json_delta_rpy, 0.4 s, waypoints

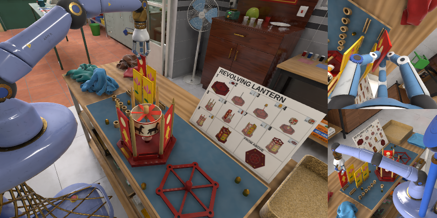R 657 210 1031, 0 0 -100, 100 1 0, 1, tips 0 -13 146, 4 4 145, -6 4 144. Base. Camera 187 -594 1396, 49 61 -62, 80 -60 4

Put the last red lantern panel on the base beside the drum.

{"arm": {"position": {"x": -74.3, "y": 7.5, "z": 23.5}, "rotation": {"roll": -0.1, "pitch": 0.4, "yaw": 11.1}, "grip": 0.09, "thumb": {"thumb_x": 0.0, "thumb_y": 18.0, "thumb_z": -10.4}, "index": {"index_x": -21.8, "index_y": -13.8, "index_z": -18.7}, "middle": {"middle_x": 21.3, "middle_y": -12.3, "middle_z": -16.3}}, "base": {"forward": 0.0, "left": 0.2, "turn_left": 0.0}}
